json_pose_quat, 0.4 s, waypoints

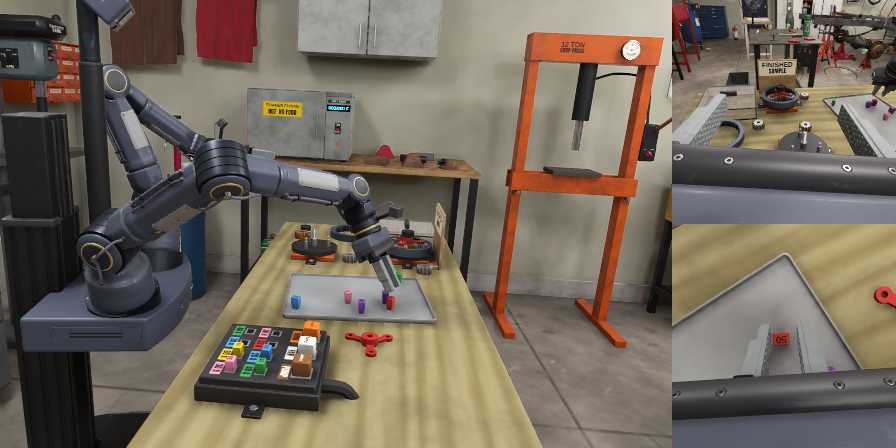R 661 -244 65, 43 -28 -86, -54 -84 1, 25. L 361 272 265, 94 -34 -7, -35 -94 -6, 110. Base. Camera 411 -1292 472, 11 96 -25, 99 -10 5
{"right": {"position": [0.661, -0.244, 0.065], "rotation": [0.079, 0.925, -0.271, 0.255], "gripper": 0.025}, "left": {"position": [0.361, 0.272, 0.265], "rotation": [0.100, 0.717, -0.148, 0.674], "gripper": 0.110}, "base": [0.000, 0.000, 0.000]}

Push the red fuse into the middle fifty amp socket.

{"right": {"position": [0.665, -0.241, 0.060], "rotation": [0.073, 0.926, -0.264, 0.261]}, "left": {"rotation": [0.100, 0.716, -0.149, 0.674]}}
